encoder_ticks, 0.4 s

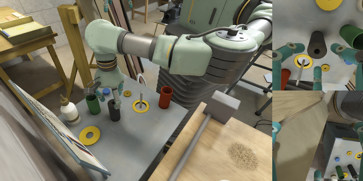R joints -9 135 11 118 -74 83 95, 359 -363 305, 0 0 -100, 0 100 0, 142, tips 0 -82 147, 71 41 147, -71 41 147. L joints 91 19 -92 75 -123 106 -8, 580 92 121, 0 0 -100, 87 -50 0, 57, tips 0 37 147, 32 -18 147, -31 -18 147. Torso joints 262. Base. Camera 677 446 523, -35 -62 -71, -88 48 1
1949,3579,2177,3394,1208,2994,3132,142,0,-82,147,71,41,147,-71,41,147,3079,2265,997,2902,651,3259,1959,57,0,37,147,32,-18,147,-31,-18,147,262,0,0,2048

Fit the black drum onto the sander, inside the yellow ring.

1949,3579,2177,3394,1208,2994,3132,142,0,-82,147,71,41,147,-71,41,147,3064,2266,996,2904,644,3244,1967,57,0,37,147,32,-18,147,-32,-18,147,262,0,0,2048
